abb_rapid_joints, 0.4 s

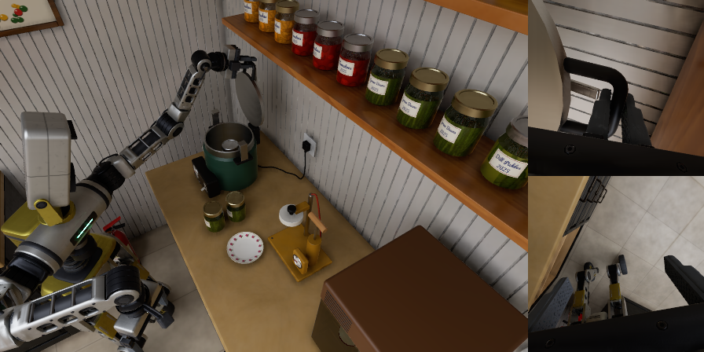R joints 138 33 -122 75 -52 98 -146, 477 -222 1212, 0 0 -100, 0 -100 0, 110. L joints 113 61 -43 55 -153 75 100, 471 699 1447, 68 69 -25, 18 17 97, 14. Torso joints 431. Camera 825 -435 2014, -19 68 -71, 97 26 -1
T_ROB_R: MoveAbsJ [137.6,32.7,-121.8,75.5,-52.4,97.9,-145.7], vmax, fine, tool0;
T_ROB_R: g_MoveTo 110.0;
T_ROB_L: MoveAbsJ [113.3,60.6,-43.0,55.4,-153.4,75.2,100.0], vmax, fine, tool0;
T_ROB_L: g_MoveTo 13.9;
Set_torso [430.8];

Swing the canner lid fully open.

T_ROB_R: MoveAbsJ [137.6,32.8,-121.8,75.7,-52.4,97.9,-145.7], vmax, fine, tool0;
T_ROB_L: MoveAbsJ [120.0,57.0,-52.5,41.7,-150.8,65.9,98.8], vmax, fine, tool0;
T_ROB_L: g_MoveTo 11.8;
Set_torso [431.7];
